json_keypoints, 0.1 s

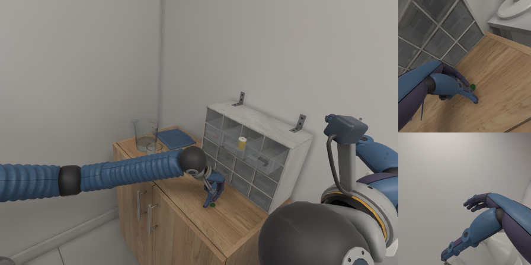R 743 -354 521, 87 46 17, 46 -89 7, 116, tips 15 -27 139, 23 111 142, 6 111 142, -11 111 137. L 831 7 32, -2 0 -100, -100 0 2, 16, tips 16 -18 145, 15 -63 142, 6 -36 80, -9 -31 70. Camera 354 -378 634, 62 63 -47, 75 -66 10
{"right": {"points": [639.1, -409.5, 500.5, 712.3, -293.7, 516.5, 774.6, -414.4, 525.8], "thumb": [15.0, -27.0, 138.7], "index": [23.1, 110.7, 142.2], "middle": [6.1, 110.9, 142.1], "ring": [-10.6, 111.5, 137.5]}, "left": {"points": [832.7, 7.1, 152.0, 812.6, 6.9, 32.3, 849.1, 6.8, 31.7], "thumb": [16.2, -17.8, 144.6], "index": [15.3, -63.0, 141.9], "middle": [6.0, -35.6, 80.0], "ring": [-8.6, -31.2, 70.4]}}

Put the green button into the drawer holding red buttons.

{"right": {"points": [638.9, -409.8, 500.6, 712.1, -293.9, 516.5, 774.4, -414.6, 526.0]}, "left": {"points": [834.7, 7.8, 141.0, 813.3, 8.2, 21.7, 847.6, 8.1, 20.5], "thumb": [15.1, -19.0, 144.5], "index": [15.2, -62.4, 141.8], "middle": [6.1, -34.5, 80.3], "ring": [-8.6, -30.5, 70.5]}}
